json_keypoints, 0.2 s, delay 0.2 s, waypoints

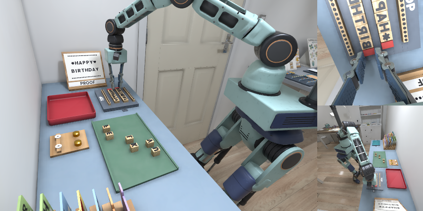R 564 -356 42, 0 2 -100, 95 30 1, 23. Base. Camera 546 547 427, -21 -85 -48, -98 19 9
{"arm": {"points": [563.1, -357.8, 162.1, 543.2, -362.1, 42.0, 583.9, -349.4, 42.4]}, "base": [0.0, 0.0, 0.000]}

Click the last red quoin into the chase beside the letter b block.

{"arm": {"points": [563.2, -358.3, 165.8, 539.6, -363.6, 45.7, 587.3, -348.7, 46.0]}, "base": [0.0, -0.7, 0.000]}
